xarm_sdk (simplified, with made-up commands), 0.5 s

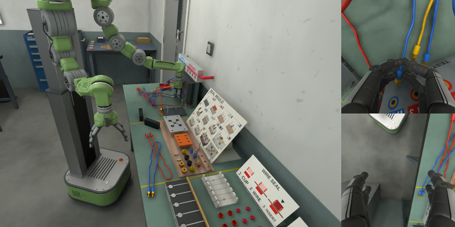R 407 -419 187, 0 0 -100, 82 57 0, 126, tips 18 -74 147, 18 74 147, -18 74 147, -18 -74 147. L 559 392 38, 1 1 -100, -2 100 1, 0, tips 19 14 144, 18 5 142, -18 -8 145, -18 14 146. Base. Camera 801 -1020 756, -17 83 -52, 97 24 6
right.set_servo_cartesian([407.2, -419.4, 186.8, -179.9, 0.0, 124.8])
right.set_gripper_position(850)
right.move_thumb(18.4, -73.8, 146.7)
right.move_index(18.4, 73.7, 146.7)
right.move_middle(-18.4, 73.7, 146.7)
right.move_ring(-18.4, -73.6, 146.7)
left.set_servo_cartesian([558.7, 392.3, 37.7, 179.5, 0.5, -179.1])
left.set_gripper_position(0)
left.move_thumb(18.9, 14.1, 144.5)
left.move_index(18.4, 4.8, 142.2)
left.move_middle(-18.4, -8.2, 145.4)
left.move_ring(-18.4, 14.4, 145.8)
base.move(0.0, 0.0, 0.0)

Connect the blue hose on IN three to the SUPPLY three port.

right.set_servo_cartesian([405.9, -419.7, 186.9, -179.9, 0.0, 124.8])
left.set_servo_cartesian([556.8, 391.4, 41.1, 179.5, 0.2, -179.1])
left.move_thumb(18.7, -6.4, 134.5)
left.move_index(18.4, 30.3, 122.6)
left.move_middle(-18.4, 26.5, 122.5)
left.move_ring(-18.4, -21.6, 124.8)
base.move(-0.2, 0.0, 0.0)
